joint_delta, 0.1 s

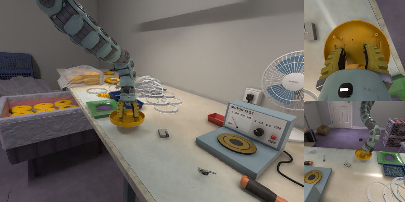R joints -9 1 22 16 33 -31 -34, 405 -192 63, -37 -17 -91, -43 90 0, 45. Torso joints 735. Camera -183 -376 335, 94 13 -31, 16 -98 8

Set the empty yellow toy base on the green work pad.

R496500499503497497504497
